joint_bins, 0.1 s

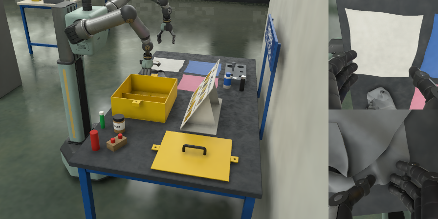R joints 115 -1 -129 104 -47 15 -72, 449 16 19, -1 -1 -100, -9 -100 1, 24, tips 0 -22 145, 23 30 147, 0 19 147, -23 15 147. L joints 140 49 -142 105 -72 26 -48, 509 372 183, 0 0 -100, 100 -5 0, 90, tips 0 55 145, 23 -53 147, 0 -53 147, -23 -53 146. Torso joints 666. Base. Camera 969 -1943 912, -17 85 -49, 98 21 1

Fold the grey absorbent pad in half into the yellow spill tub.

128 128 128 128 128 128 128 9 128 129 128 128 128 128 128 127 128 128 127 128 128 128 128 128 128 128 128 182 128 128 128 128 128 128 128 128 128 128 128 128 128 128 128 128
